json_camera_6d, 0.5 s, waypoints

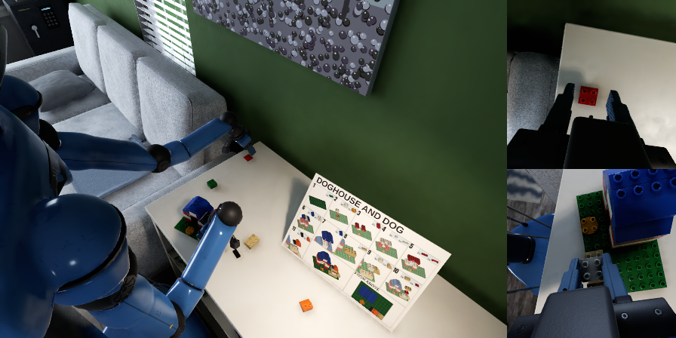R -173 222 1061, -46 41 79, 50 -62 61, 30. L -22 -91 1369, 34 43 84, 63 55 -54, 47. Base. Camera 978, 0 -70 -72
{"right": {"position": [-0.173, 0.222, 1.061], "rotation": [-0.737, -0.671, -0.084, 0.497, -0.621, 0.606], "gripper": 0.030}, "left": {"position": [-0.022, -0.091, 1.369], "rotation": [0.697, -0.711, 0.087, 0.633, 0.555, -0.540], "gripper": 0.047}, "base": [0.000, 0.000, 0.000]}

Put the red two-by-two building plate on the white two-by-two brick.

{"right": {"position": [-0.172, 0.222, 1.063], "rotation": [-0.742, -0.665, -0.083, 0.496, -0.628, 0.600], "gripper": 0.000}, "left": {"position": [-0.021, -0.090, 1.371], "rotation": [0.708, -0.700, 0.093, 0.626, 0.561, -0.541], "gripper": 0.047}, "base": [0.000, 0.000, 0.000]}
